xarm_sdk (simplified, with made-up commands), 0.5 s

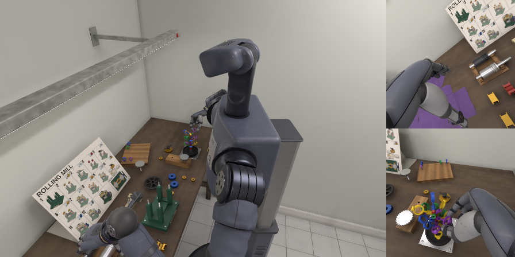R 172 -606 171, 17 55 -82, 93 -37 -5, 9, tips 15 29 124, 16 62 126, 7 44 67, -10 41 59, -21 40 53. L 455 239 289, 0 0 -100, -95 30 0, 96, tips 15 12 123, 21 -106 124, 4 -106 125, -13 -107 122, -28 -104 102. Base. Camera 190 622 981, -1 -84 -55, -100 0 1
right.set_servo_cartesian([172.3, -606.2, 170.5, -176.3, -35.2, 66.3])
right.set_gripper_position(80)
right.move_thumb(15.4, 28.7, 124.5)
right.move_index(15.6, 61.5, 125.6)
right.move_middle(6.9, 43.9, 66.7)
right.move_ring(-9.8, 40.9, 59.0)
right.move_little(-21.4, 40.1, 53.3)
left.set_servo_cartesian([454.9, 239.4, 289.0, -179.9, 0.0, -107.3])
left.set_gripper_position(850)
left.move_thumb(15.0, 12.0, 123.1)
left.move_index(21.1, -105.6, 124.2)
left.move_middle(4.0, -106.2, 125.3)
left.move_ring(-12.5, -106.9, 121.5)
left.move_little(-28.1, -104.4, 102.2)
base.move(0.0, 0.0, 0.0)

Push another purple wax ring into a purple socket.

right.set_servo_cartesian([179.8, -597.9, 159.8, -175.6, -35.4, 65.0])
right.set_gripper_position(0)
right.move_thumb(17.4, 35.7, 123.5)
right.move_index(16.0, 55.9, 123.8)
right.move_middle(6.9, 43.8, 66.5)
right.move_ring(-9.9, 41.0, 58.9)
right.move_little(-21.2, 40.3, 53.9)
left.set_servo_cartesian([455.0, 239.4, 289.0, -179.9, 0.0, -107.3])
base.move(-0.1, 0.0, 0.0)
